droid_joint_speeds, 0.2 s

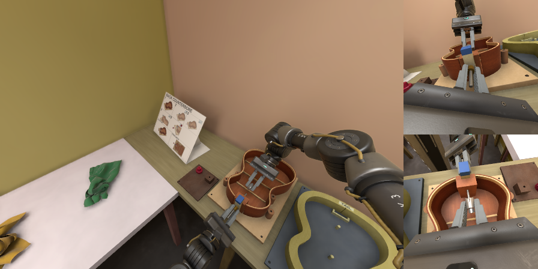R joints 85 9 -126 45 -66 66 -21, 541 -141 948, -52 49 -70, 56 81 14, 18. L joints -2 7 -55 99 20 -2 154, 440 -71 918, 82 -57 0, -51 -73 -46, 15. Torso joints 833. Base. Camera 135 13 1540, 77 12 -63, 15 -99 0

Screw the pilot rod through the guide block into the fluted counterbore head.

[-0.02, -0.03, -0.07, -0.07, 0.05, 0.06, 0.00, 1.00, 0.00, 0.00, 0.00, 0.00, 0.00, 0.00, 0.00, 0.89, 0.000, 0.000, 0.000, 0.00]
